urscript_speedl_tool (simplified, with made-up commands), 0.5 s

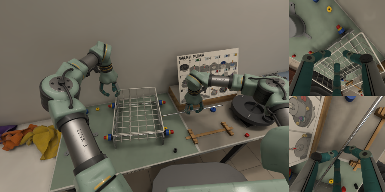R 277 635 538, 16 99 2, 8 0 -100, 24, tips 0 -6 144, 23 14 147, -23 14 147. L -186 502 556, 1 100 0, 9 0 100, 36, tips 0 26 147, 22 -13 146, -23 -13 146. Base. Camera 1571, -1 69 72, 100 2 0

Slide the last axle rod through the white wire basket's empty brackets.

right: speedl(in_tool([-0.017, 0.006, -0.005, 0.00, -0.02, 0.00]), a=5)
right: rq_move(238)
right: set_thumb([0.000, 0.000, 0.000])
right: set_index([0.000, 0.000, 0.000])
right: set_middle([0.000, 0.000, 0.000])
left: speedl(in_tool([0.000, 0.000, 0.000, 0.00, 0.00, 0.00]), a=5)
left: rq_move(190)
left: set_thumb([0.000, 0.000, 0.000])
left: set_index([0.000, 0.000, 0.000])
left: set_middle([0.000, 0.000, 0.000])
set_base([0.000, 0.000, 0.000])
